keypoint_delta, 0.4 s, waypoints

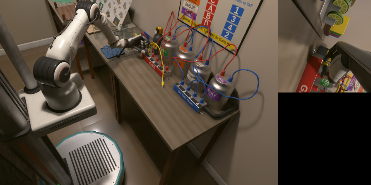R 104 802 1218, 90 32 -29, 31 -1 95, 2, tips 20 49 154, 26 81 156, 9 64 89, -14 61 79, -32 60 72. Base. Camera 866, 2 72 69, 100 -2 0

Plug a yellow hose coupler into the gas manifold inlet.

R485498505500498496503499504t501497500i500504499m500500500r499500499l501500500 B500500500
